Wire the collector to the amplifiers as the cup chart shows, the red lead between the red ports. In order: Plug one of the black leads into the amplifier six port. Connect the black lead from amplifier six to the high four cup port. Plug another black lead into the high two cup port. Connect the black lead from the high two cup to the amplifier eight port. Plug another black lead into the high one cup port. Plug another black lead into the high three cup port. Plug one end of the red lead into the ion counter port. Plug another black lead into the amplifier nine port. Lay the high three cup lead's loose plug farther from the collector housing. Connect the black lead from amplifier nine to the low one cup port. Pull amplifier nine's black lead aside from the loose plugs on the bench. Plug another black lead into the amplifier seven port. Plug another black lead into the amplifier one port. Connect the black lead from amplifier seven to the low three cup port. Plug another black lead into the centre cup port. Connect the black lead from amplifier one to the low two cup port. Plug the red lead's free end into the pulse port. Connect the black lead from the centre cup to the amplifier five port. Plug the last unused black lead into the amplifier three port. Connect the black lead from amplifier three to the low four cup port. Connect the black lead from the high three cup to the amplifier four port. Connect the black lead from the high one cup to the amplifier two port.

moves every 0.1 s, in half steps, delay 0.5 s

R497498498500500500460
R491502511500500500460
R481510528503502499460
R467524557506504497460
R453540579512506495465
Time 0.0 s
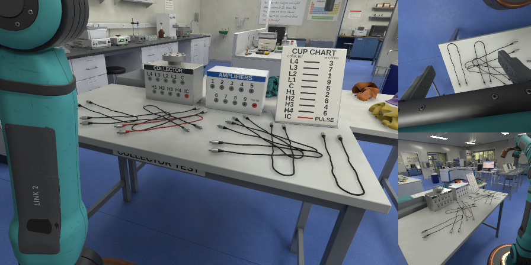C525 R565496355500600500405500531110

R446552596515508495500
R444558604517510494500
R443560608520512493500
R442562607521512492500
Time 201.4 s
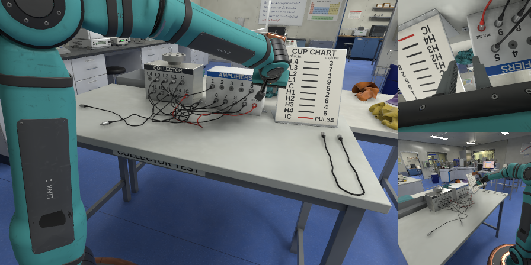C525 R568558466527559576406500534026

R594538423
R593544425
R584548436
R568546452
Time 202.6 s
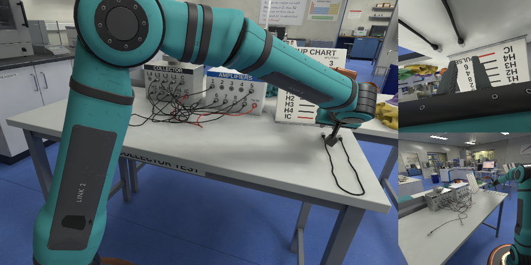C525 R610578433526559577405499533026

R509524533501500498500
R511536541
R509538533
R504534521
R500530512
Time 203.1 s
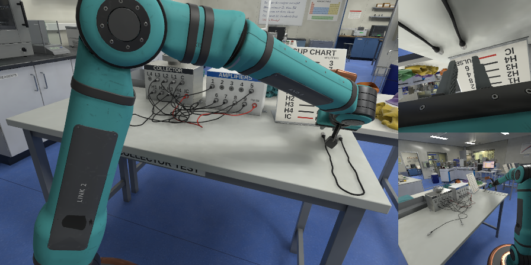C525 R610579433526559576406500533026

R500518504
R498508499
hold
hold
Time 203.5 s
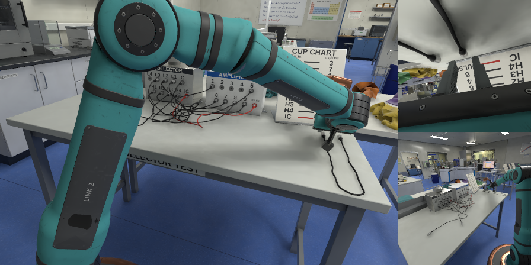C525 R612586439527559577406500533026

hold
R498496499498500499473
hold
hold
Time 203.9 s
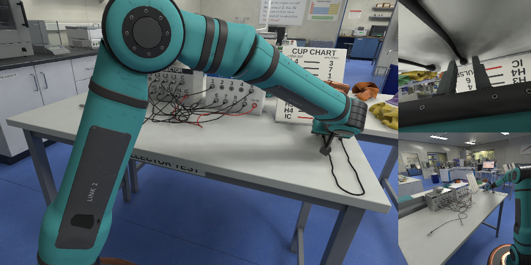C525 R612589441527558577406500533026

hold
hold
hold
R496476500
R489454503
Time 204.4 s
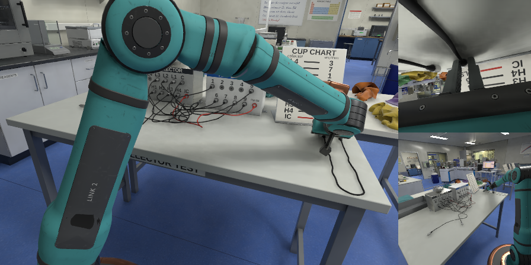C525 R612590441527559576406501533012

R473428507
R454414515
R430414524
R411422533
R396436539
R390448542502500501500
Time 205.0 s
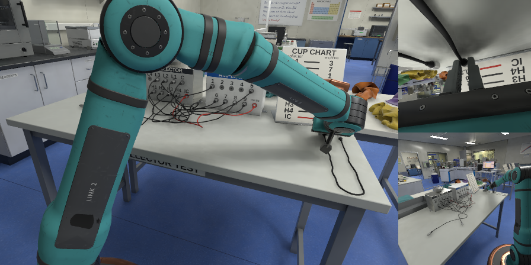C525 R612587441527559576406501533012

R385454542
R384456543
R385454542500502500500
R384456543
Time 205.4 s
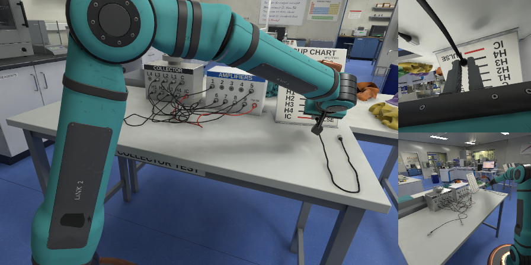C525 R600572446527559576406501533012

R384458543
R383464545
R383470545
R382480547
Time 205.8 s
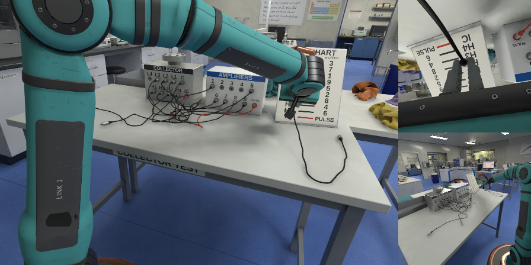C525 R583565452527559576406500533012

R384490552
R387500559
R398510570
R415522578501500503500
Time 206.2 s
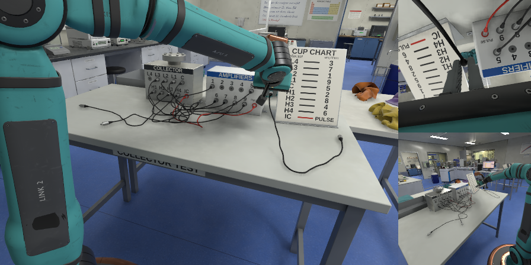C525 R563558460528559576406501534012

R443530580
R468534578
R489532566500500500500
R500524551
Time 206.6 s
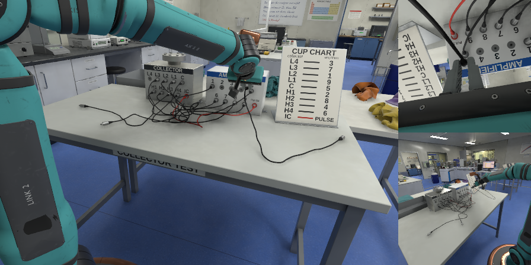C525 R543556470528559576406501534012

R502512529
hold
hold
hold
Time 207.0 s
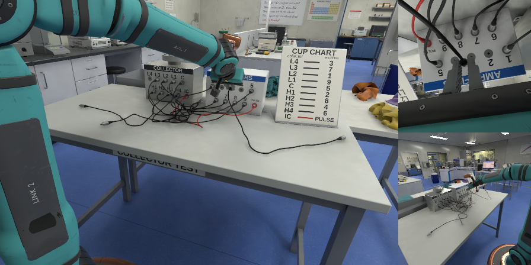C525 R532561484528559576406500535012

hold
hold
hold
R503500506
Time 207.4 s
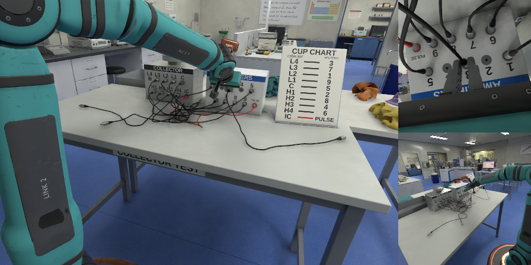C525 R532565490528559576406500535012

R507500516
R510500522
R507500523
R507498520501500498500
R506496517
R506496517
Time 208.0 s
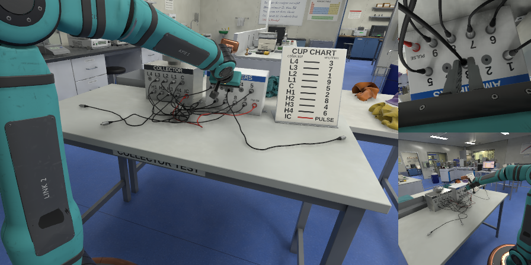C525 R533565491528559576406500535012

R504496516503502499500
hold
hold
R501498503
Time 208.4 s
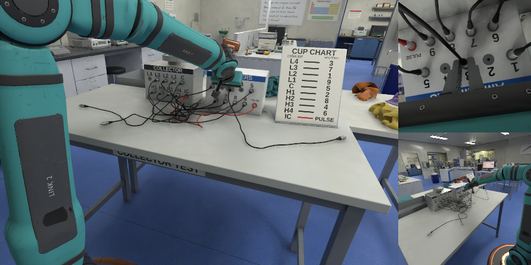C525 R534565494528560575406500535012

R500498500500500500500
hold
hold
R500498500
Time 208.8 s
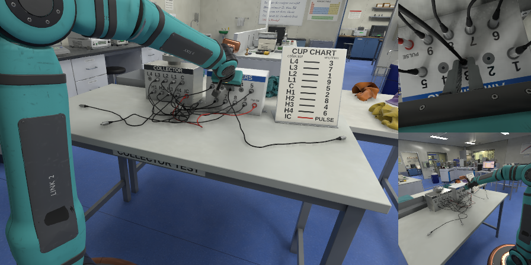C525 R534565496528560575406500535012

hold
hold
R500498500501500498511
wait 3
R496488491500502500500
R495474476
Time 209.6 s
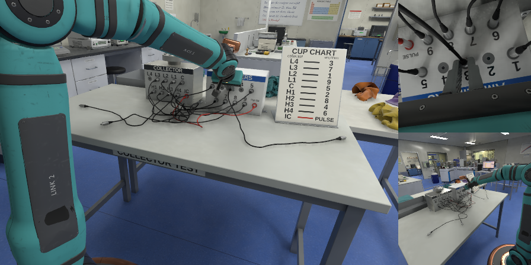C525 R534565496528560575406500535012

R502458457500508500500
R515448439500512500500
R537448425500518500504
R563458416500524500500
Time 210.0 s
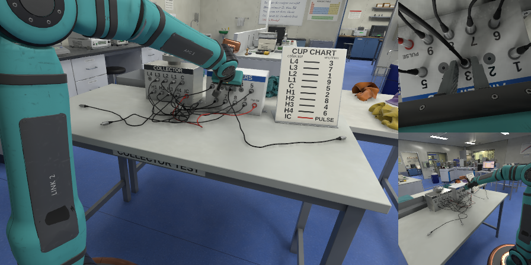C525 R535565496528559575406500535023

R585472415500528500500
R600488417500530500500
R608500419500532500500
R613508422501532498500
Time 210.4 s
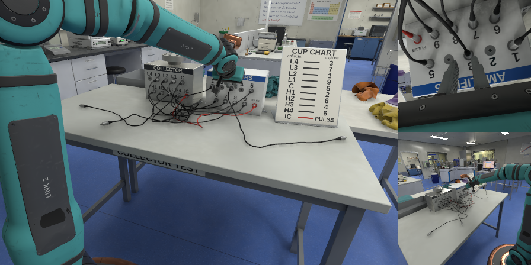C525 R535560490531559574408500538023

R614516425499534497500
R613522427499534497500
R612528429499536497500
R612530429501536498500
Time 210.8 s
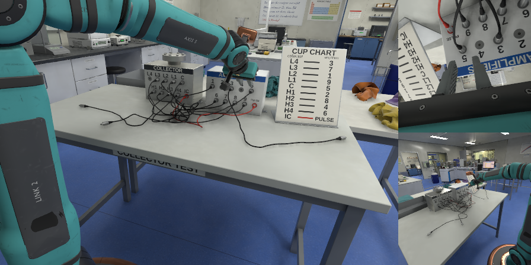C525 R548554476541560569414499552027

R612534431501536498500
R612536431499534497500
R609538432498534499500
R608538431498532499500
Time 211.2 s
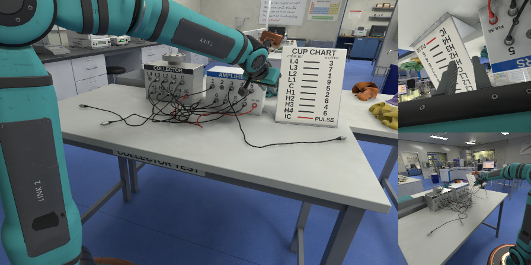C525 R568557463554559560426499567027

R609538429498532499500
R608540431499530497500
R601544439499526497500
R584546452501522498500
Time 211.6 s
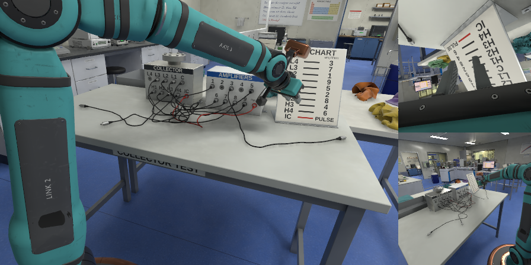C525 R587563451565559548441499581027

R561540467501516498500
R536532482
R518520492
R506510497498502499500
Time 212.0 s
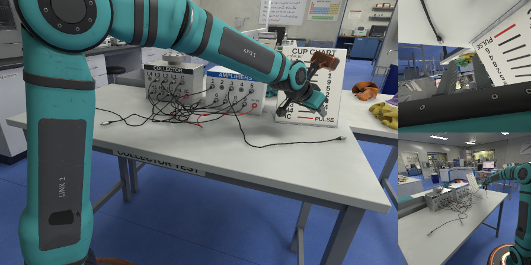C525 R608571438573559533459500591027

hold
hold
hold
hold
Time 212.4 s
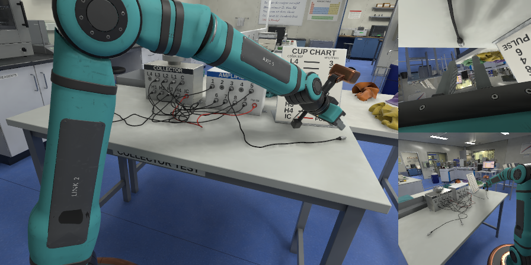C525 R618578433576559527467499594027

R511508504
R524522510
R532534512
R531536511
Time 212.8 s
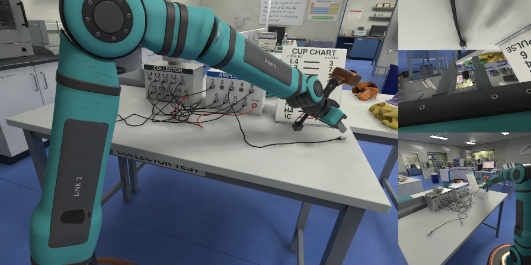C525 R620580432577559526467500595027

R521532508
R510526503
R502520501
hold
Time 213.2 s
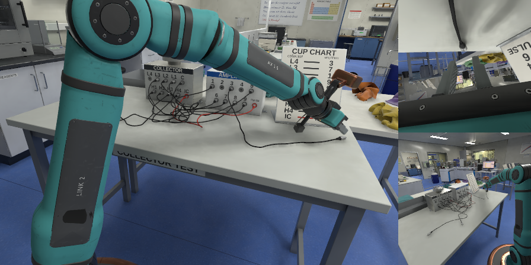C525 R622582433577559526467500595027

R498500499
hold
hold
R498496499500500500473
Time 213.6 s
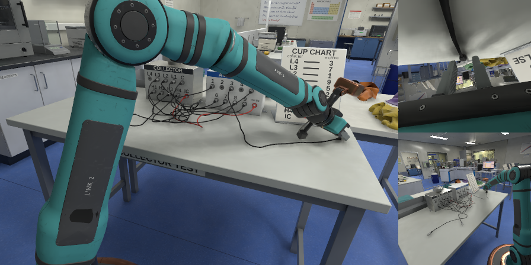C525 R626588435577559526467500595027

hold
hold
hold
hold
hold
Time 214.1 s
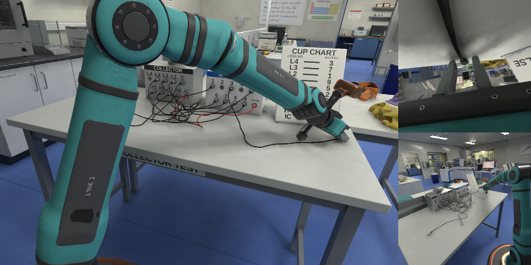C525 R626589435577559526467500595026

R494486499
R485474503
R459452511500496500500
R431436519500492500500
R405430528500488500500
R390432533500488500500
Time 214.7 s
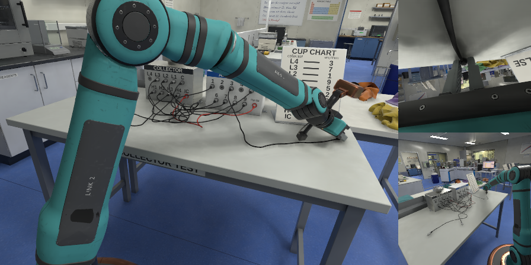C525 R626589435577559526467500595012

R383440538502486501500
R380444538502486501500
R378450542502484501500
R377452544500484500500
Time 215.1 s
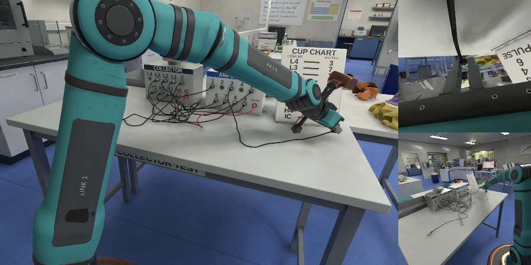C525 R619581437576559528465500594012

R376458545500484500500
R376458545500484500500
R375462547499484502500
R374464549499482502500
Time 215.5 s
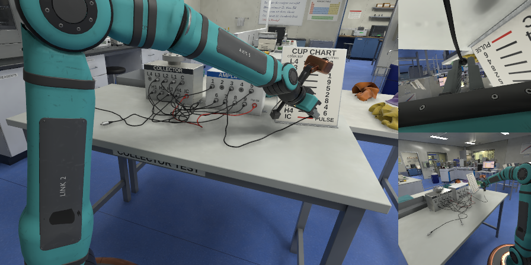C525 R599571444574558534458500591012

R374468549501482503500
R373470551502482501500
R373470551502482501500
R372472552500482500500
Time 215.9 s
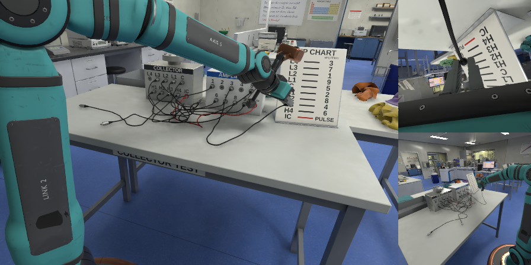C525 R575563453570558542448500586012

R374474553500482500500
R374476553500480500500
R374478553502480501500
R374480553501480503500
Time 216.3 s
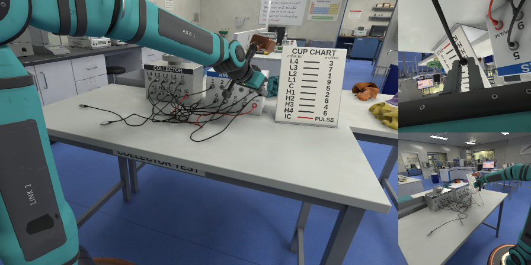C525 R556559461566559548441500581012

R373482555501482503500
R373482555501482503500
R373484555500480500500
R371484554500480500500
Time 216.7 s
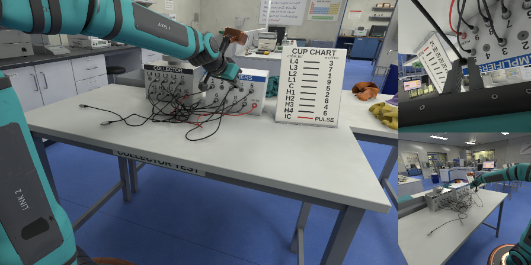C525 R534554470560558554433501574012

R371486554500480500500
R373488555502482501500
R373490555501482503500
R373492555501482503500
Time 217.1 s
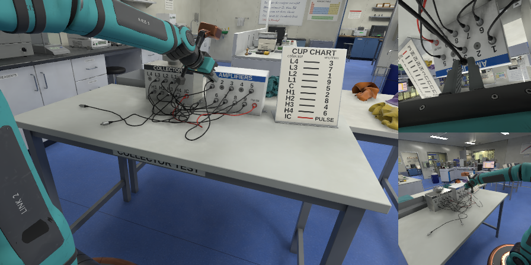C525 R510551481553559561424500565012

R373494555499482502500
R373498555500482500500
R373500555502482501500
R371504554502484501500
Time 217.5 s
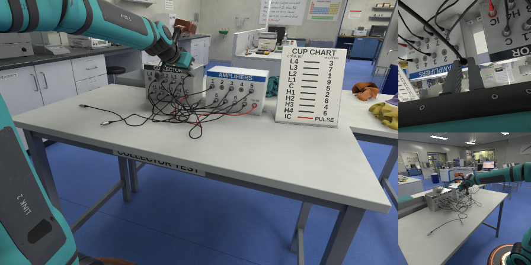C525 R491549489547558566418501558012

R374512553502484501500
R378522554500484500500
R393536556499486502500
R414548556499488502500
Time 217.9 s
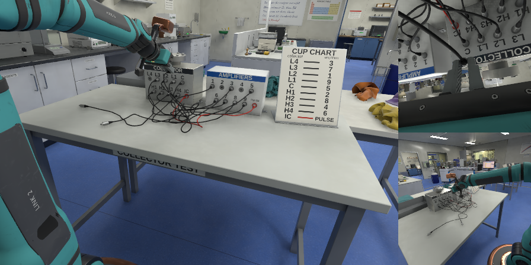C525 R469549499540559570413501549012

R447556562501490503500
R476556565502490501500
R498548559
R507536548500494500500
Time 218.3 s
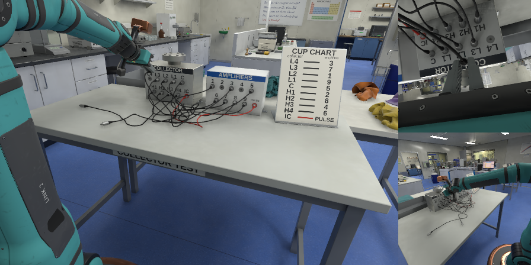C525 R445552510533559574408501540012

R509518528
hold
hold
hold
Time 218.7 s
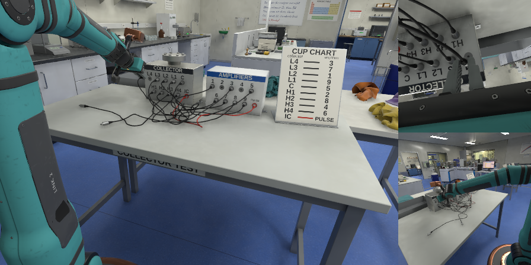C525 R439562521528559576406500535012

hold
hold
hold
hold
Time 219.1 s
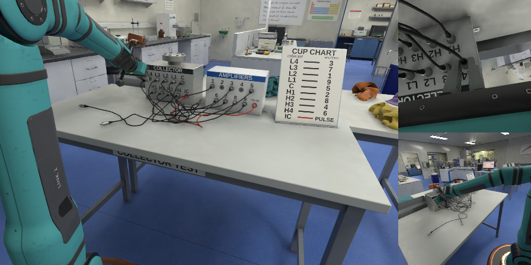C525 R440565525527559576406500534012

R502498497
hold
hold
R501496498
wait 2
R503496506
R505496515
R508496521
R510498522502500501500
R509498519
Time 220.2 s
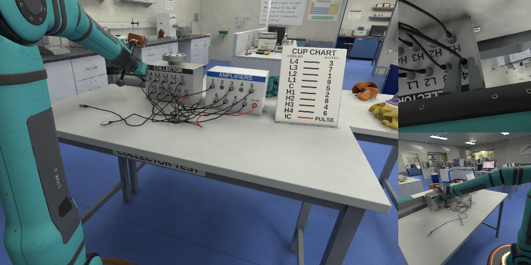C525 R440565525527559576406500534012

R508496518503500499500
R507496516
R507496516
hold
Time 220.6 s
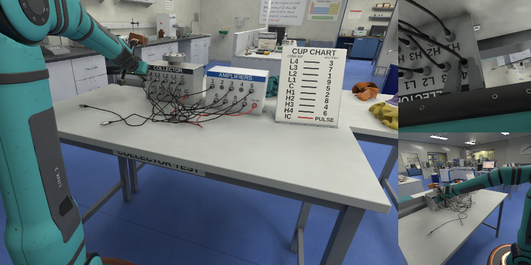C525 R441565527527559576406500534012

hold
R502496504
R500496500500500500500
hold
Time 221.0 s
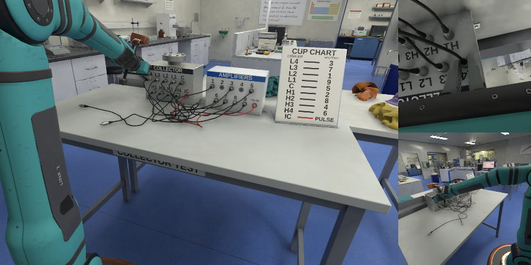C525 R442565529527559576406500534012

hold
hold
R502498501502498501510
hold
hold
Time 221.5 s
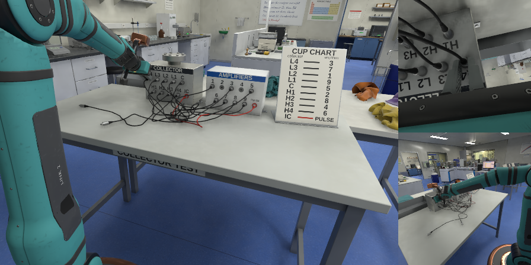C525 R442565530527559576406500534012

hold
R500494493
R494482483500494500500
R488468472498486499500
